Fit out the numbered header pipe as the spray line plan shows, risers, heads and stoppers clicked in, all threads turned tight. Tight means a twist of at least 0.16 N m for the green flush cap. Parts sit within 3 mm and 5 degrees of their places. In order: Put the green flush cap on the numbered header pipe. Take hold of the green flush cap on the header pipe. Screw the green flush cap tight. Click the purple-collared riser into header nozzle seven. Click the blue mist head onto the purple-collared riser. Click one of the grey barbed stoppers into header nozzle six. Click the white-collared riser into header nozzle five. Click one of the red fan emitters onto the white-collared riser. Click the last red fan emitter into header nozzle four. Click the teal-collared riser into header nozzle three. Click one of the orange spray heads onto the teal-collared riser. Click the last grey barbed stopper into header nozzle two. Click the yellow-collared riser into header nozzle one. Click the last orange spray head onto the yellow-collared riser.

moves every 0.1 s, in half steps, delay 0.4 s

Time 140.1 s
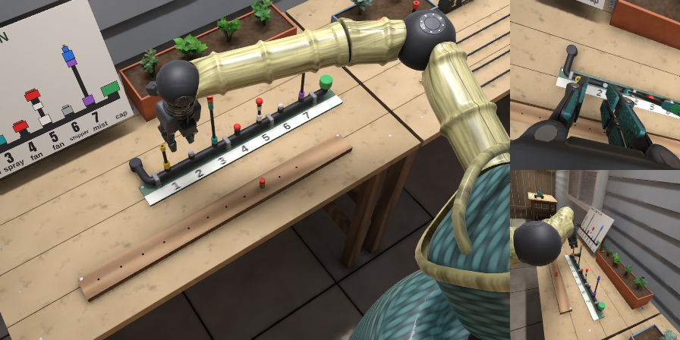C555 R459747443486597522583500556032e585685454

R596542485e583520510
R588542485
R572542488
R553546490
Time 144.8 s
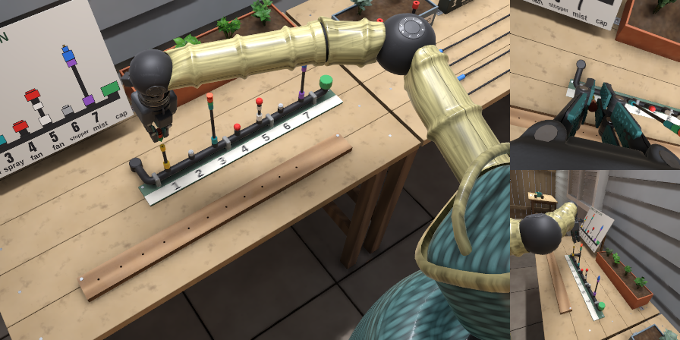C555 R444741445486597521583500556013e572683449

R498516501
R500514500
R499510498
R499510498
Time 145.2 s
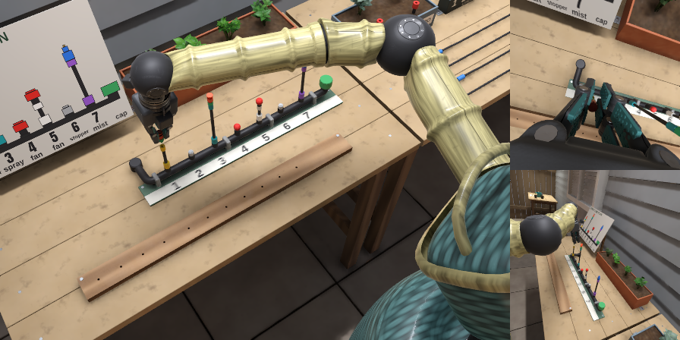C555 R444743445486597521583500556013e572684450

R500510500
R500508500
R500504500
hold
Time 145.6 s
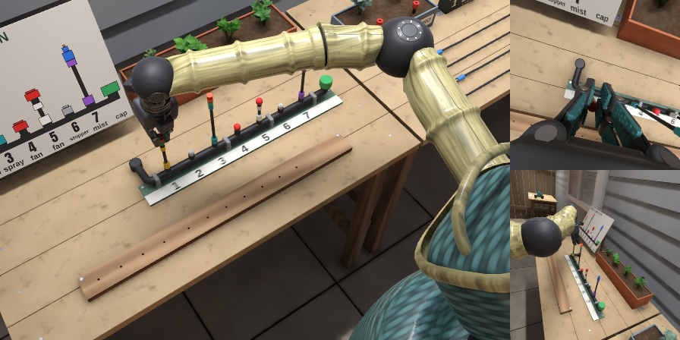C555 R444746446486597521583500555013e572686450

hold
R500508500
R500514500
R498518501
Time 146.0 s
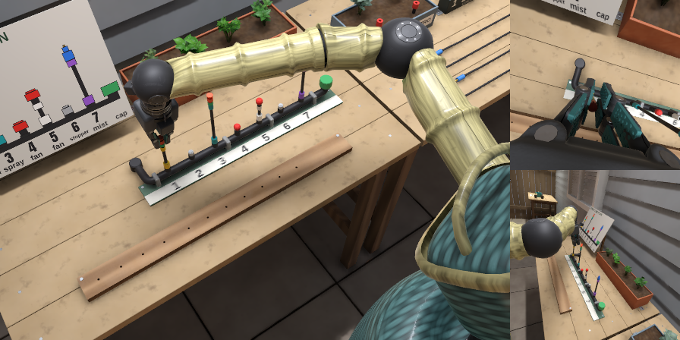C555 R444748446486597521583500556013e572686450

R499522503
hold
R499518503
R498512501
R500504500
R500500500
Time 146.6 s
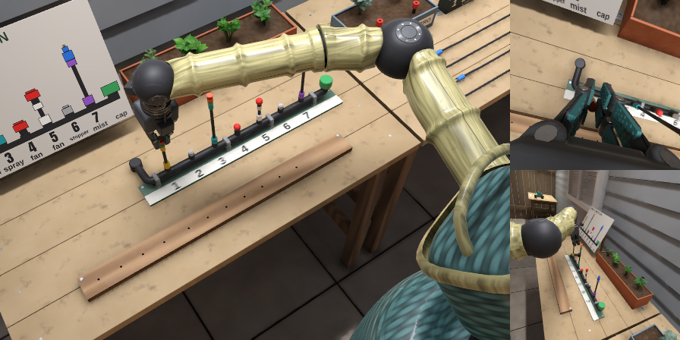C555 R444748446486597521583500556013e572687450

R500496500
R500494500
hold
hold
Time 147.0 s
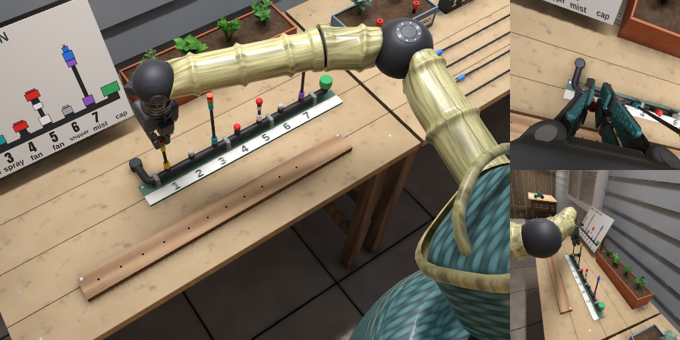C555 R444748446486597521583500556013e572686450

R500494500500500500519
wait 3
R499492498
R499474498
R503452495e503482497
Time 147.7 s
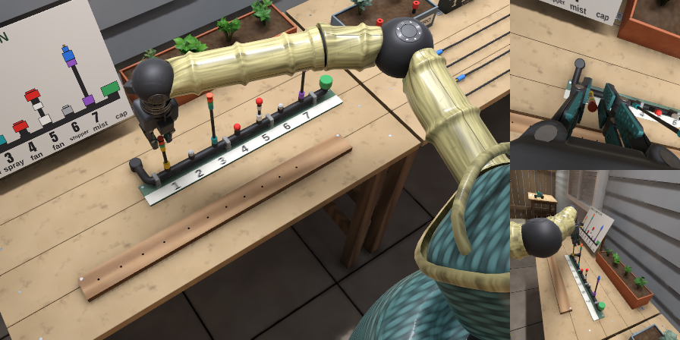C555 R444747446486597521583500555031e572686450

R506436492e510474497
R513432481500500500540e511466496
R524434463500500500540e520462498
R531446452500500500540e523466499
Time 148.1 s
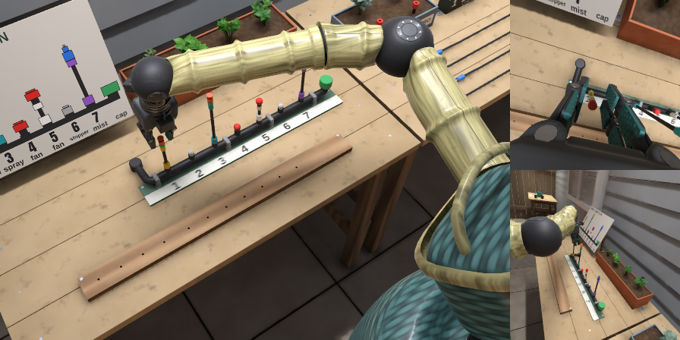C555 R444745446486597521583500556032e572685450

R531458452500500500540e521472500
R527472458499500498535e516480499
R520482464499500498500
R514490477
